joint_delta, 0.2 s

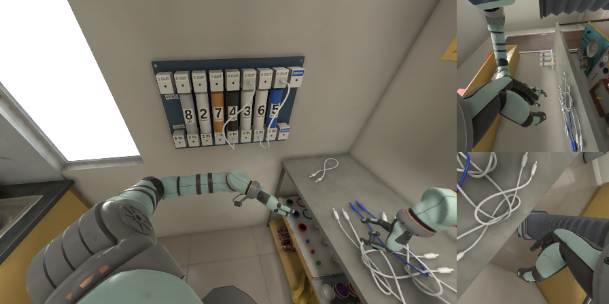R joints 94 46 -108 81 -67 67 -22, 512 -114 1023, 35 61 -72, -74 -30 -61, 27, tips 13 12 104, 13 66 106, 6 37 62. L joints 23 53 -38 107 -62 41 47, 427 104 1027, 57 -60 -56, 39 80 -45, 25, tips 13 -20 104, 18 -59 105, 4 -58 105. Torso joints 364. Base. Head 40 36. Camera 75 57 1509, 60 52 -61, 64 -77 -2

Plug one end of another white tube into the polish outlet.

R403573567572681289742501t500500500m500500500 L500500500500500499501501t500501500i500500500m500500500 B500500500 E500501
